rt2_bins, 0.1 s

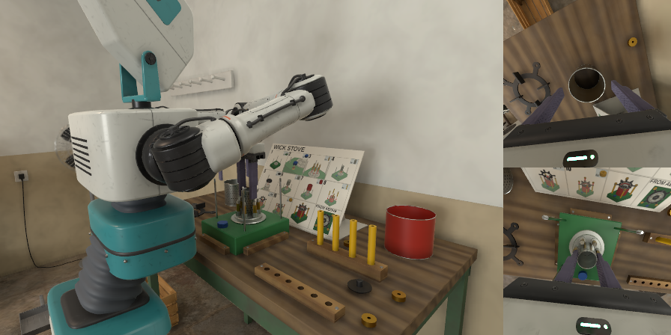R 394 28 140, 0 0 -100, 0 -100 0, 45. L 568 335 126, 0 0 -100, 97 -26 0, 118. Base. Camera -178 -694 398, 62 76 -18, 77 -64 -3

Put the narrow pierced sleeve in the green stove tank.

0 128 128 128 128 128 128 147 128 128 128 128 128 128 20 128 128 128
